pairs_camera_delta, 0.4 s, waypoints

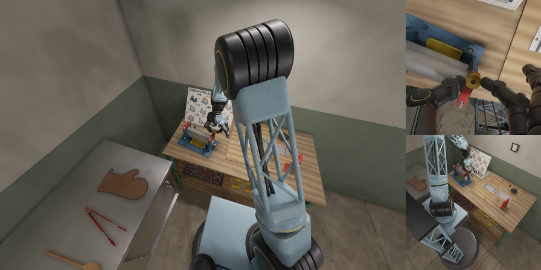R 81 -29 940, -2 61 79, 99 13 -8, 25, tips 0 -26 176, 30 95 176, 0 22 178, -30 95 176. Base. Head 17 52. Camera 1775, 1 -62 -79

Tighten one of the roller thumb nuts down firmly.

position x=+0 y=-1 z=-1 rotation rx=-0.5 ry=+28.4 rz=+35.3 grip=-15 thumb thumb_x=+0 thumb_y=+8 thumb_z=-3 index index_x=+0 index_y=+0 index_z=+0 middle middle_x=+0 middle_y=-11 middle_z=-4 ring ring_x=+0 ring_y=+0 ring_z=+0 | base forward=+0 left=+0 turn_left=+0.0 | head pan=-0.1 tilt=+0.0
